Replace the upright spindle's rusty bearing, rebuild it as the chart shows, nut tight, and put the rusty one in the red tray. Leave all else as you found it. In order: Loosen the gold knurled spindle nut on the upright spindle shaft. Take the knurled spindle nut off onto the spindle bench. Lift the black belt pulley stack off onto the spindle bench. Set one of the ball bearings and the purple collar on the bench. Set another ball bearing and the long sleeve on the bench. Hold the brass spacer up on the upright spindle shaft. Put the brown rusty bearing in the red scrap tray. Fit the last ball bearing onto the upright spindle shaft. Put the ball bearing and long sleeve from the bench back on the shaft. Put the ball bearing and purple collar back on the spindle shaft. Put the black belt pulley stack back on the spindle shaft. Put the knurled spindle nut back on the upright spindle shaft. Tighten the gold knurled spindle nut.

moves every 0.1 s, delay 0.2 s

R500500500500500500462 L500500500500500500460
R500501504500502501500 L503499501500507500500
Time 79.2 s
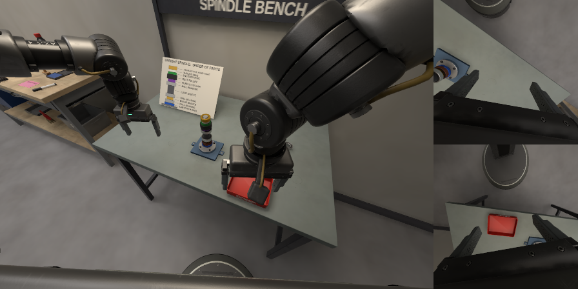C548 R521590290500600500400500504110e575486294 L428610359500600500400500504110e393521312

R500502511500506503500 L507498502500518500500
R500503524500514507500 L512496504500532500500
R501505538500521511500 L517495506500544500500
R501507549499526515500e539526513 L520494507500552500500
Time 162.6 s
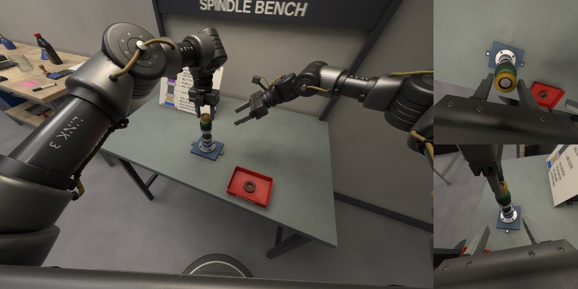C548 R521602376424564510513500599072e607544314 L489606380500600500597500477051e462530323

L500500500500441500500e501500500
L500500500500440500500e500499500
L500499499500441500500e500499500
L499499499500441500500e500499500
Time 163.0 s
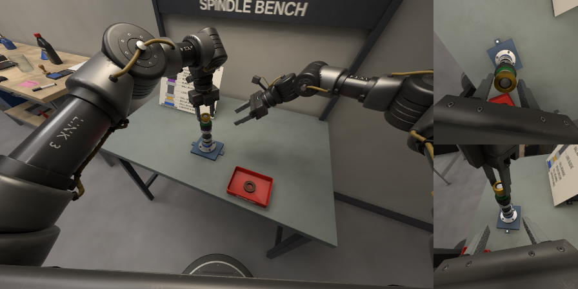C548 R521602376424564510513500599072e607544314 L489606380500600500582500558051e462530323

L499499500500441500500e500499500
L500500500500440500500e501500500
L500500500500441500500e502501500
L500500499500441500500e501500500
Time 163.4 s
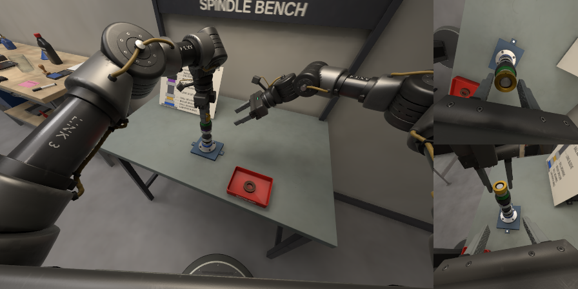C548 R521602376424564510513500599072e607544314 L489606380500600500511500599051e462530323

L500500500500441500500e499500500
L500500500500441500500e500498499
L500499500500441500500e501498499
L500499499500441500500e500501500
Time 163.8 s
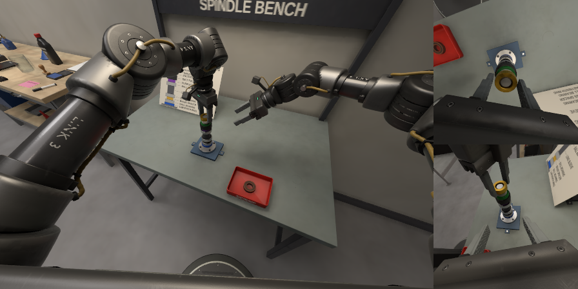C548 R521602376424564510513500599072e607545314 L489606380500600500432500573051e462530323

L500499499500440499500e502504501
L499500500500444500482e503507501
L500500501500464500500
L500500500500485500500
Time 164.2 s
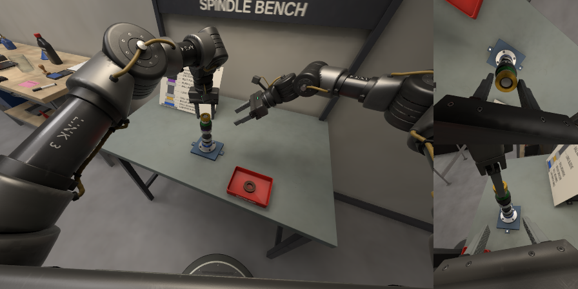C548 R521602376424564510513500599072e607544314 L489606380500600500401500487051e463531323

hold
hold
hold
hold
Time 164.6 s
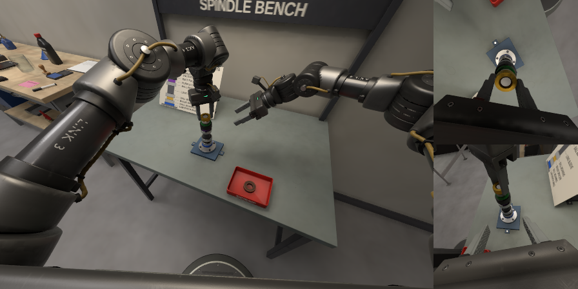C548 R521602376424564510513500599072e607545313 L489606380500600500406500465043e464532323

L501500499500523500500
L501500499500546500500
L501500499500558500500
L500500499500559500500
L500500499500559500500
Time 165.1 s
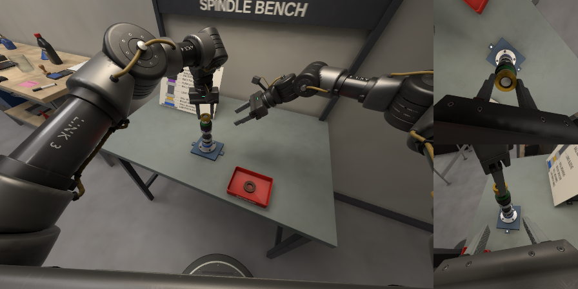C548 R521602376424564510513500599072e608545314 L490606380500600500401500516043e462529322

L500500499500557500500e499499500
L500500499500558500500
L500500499500558500500e501500500
L499500500500558500500e502503501
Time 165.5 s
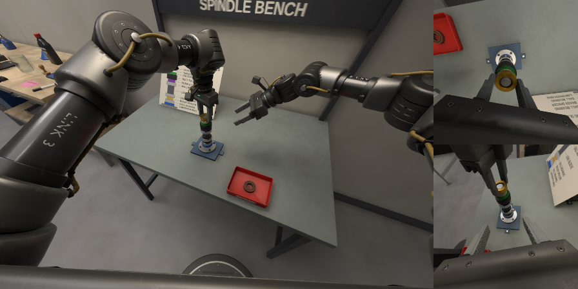C548 R521602376424564510513500599072e607544313 L489606380500600500445500584043e461526322

L499500500500558500500
L499500500500558500500e501500500
L499500500500559500500e502501500
L499500500500558500500e501501500
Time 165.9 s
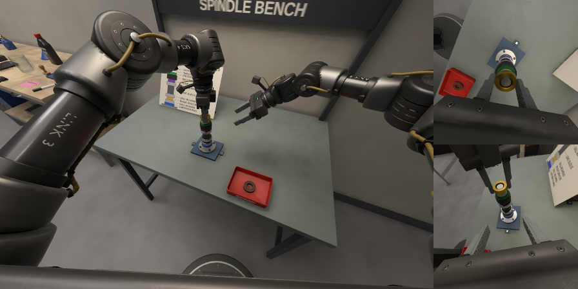C548 R521602376424564510513500599072e607545314 L489606380500600500525500597043e460526322

L499500501500557500500e502501500
L499500501500558500500e502501500
L500500501500558500500e501501500
L500500501501559500500e501499500
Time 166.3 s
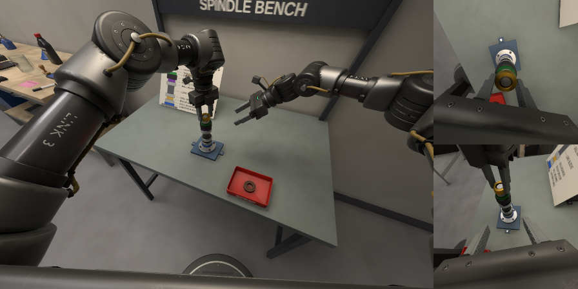C548 R521602376424564510513500599072e607544314 L489606380500600500583500556043e461526322

L500500501501558500500e500500500
L500500501501557500500e500500500
L500500501500558500500e500500500
L500500501500558500500e500497499
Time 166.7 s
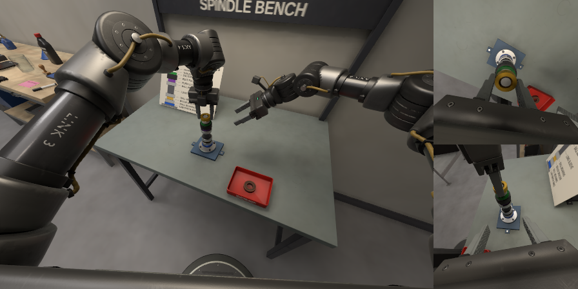C548 R521602376424564510513500599072e608544314 L489606380500600500597500476043e461526322

L501500501501558500500e500499500
L501500501500558500500e500501500
L501500501500558500500e500500500
L501500501500558499500e499499500
